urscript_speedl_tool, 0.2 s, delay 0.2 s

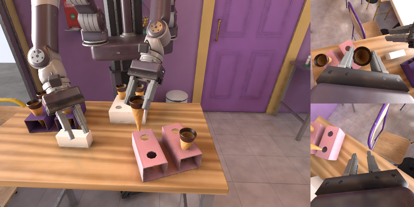R -218 322 395, 40 80 -45, -74 -1 -67, 30. L -54 261 451, -29 75 -59, -90 0 44, 49. Base. Camera 1307, 0 50 86, 100 0 0

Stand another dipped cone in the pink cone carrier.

speedl(in_tool([0.000, 0.000, 0.000, 0.00, 0.00, 0.00]), a=5) # right
rq_move(174) # right
speedl(in_tool([0.060, -0.136, 0.078, -0.01, 0.03, -0.01]), a=5) # left
rq_move(128) # left
set_base([0.000, 0.000, 0.00])
